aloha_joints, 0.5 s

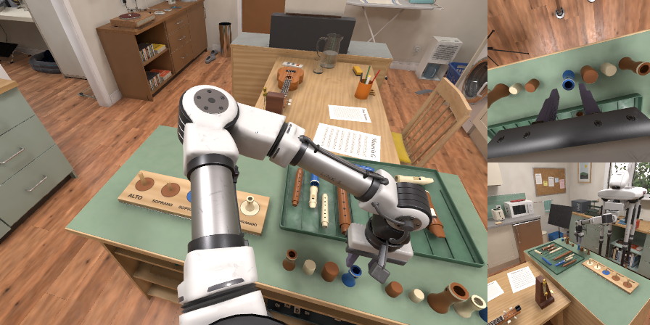R joints -19 107 101 129 -96 -71 -96, 507 -258 100, 0 0 -100, 22 98 0, 38. Torso joints 679. Base. Camera 252 4 655, 72 3 -69, 5 -100 0
[-0.326, 1.861, 1.764, 2.259, -1.679, -1.239, -1.670, 0.35, 0.679, 0.000, 0.000, 0.000]

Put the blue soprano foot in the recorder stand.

[-0.299, 1.804, 1.848, 2.247, -1.584, -1.209, -1.697, 0.35, 0.679, 0.000, 0.000, 0.000]
